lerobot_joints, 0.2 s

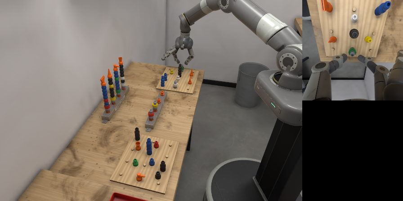R joints 64 63 -6 62 -9 64 -65, 346 -655 78, 4 -1 -100, 92 -40 4, 30, tips 0 -28 176, 30 125 157, 0 26 178, -30 124 157. Torso joints 804. Base. Camera 708 776 840, -8 -80 -60, -99 12 -2
{"j1.pos": 64.1, "j2.pos": 62.6, "j3.pos": -5.6, "j4.pos": 62.1, "j5.pos": -9.1, "j6.pos": 63.5, "j7.pos": -65.0, "grip.pos": 20, "thumb_x.pos": 0.0, "thumb_y.pos": -27.7, "thumb_z.pos": 176.0, "index_x.pos": 30.3, "index_y.pos": 124.8, "index_z.pos": 156.8, "middle_x.pos": 0.0, "middle_y.pos": 25.5, "middle_z.pos": 177.9, "ring_x.pos": -30.3, "ring_y.pos": 124.4, "ring_z.pos": 157.2, "t1.pos": 804.1, "forward.pos": 0.0, "left.pos": 0.0, "turn_left.pos": 0.0}

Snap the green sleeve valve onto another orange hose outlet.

{"j1.pos": 64.1, "j2.pos": 64.3, "j3.pos": -5.5, "j4.pos": 61.3, "j5.pos": -8.7, "j6.pos": 62.4, "j7.pos": -64.6, "grip.pos": 20, "thumb_x.pos": 0.0, "thumb_y.pos": -28.1, "thumb_z.pos": 175.9, "index_x.pos": 30.3, "index_y.pos": 125.2, "index_z.pos": 156.4, "middle_x.pos": 0.0, "middle_y.pos": 25.7, "middle_z.pos": 177.8, "ring_x.pos": -30.3, "ring_y.pos": 124.5, "ring_z.pos": 157.5, "t1.pos": 804.0, "forward.pos": 0.0, "left.pos": 0.0, "turn_left.pos": 0.0}
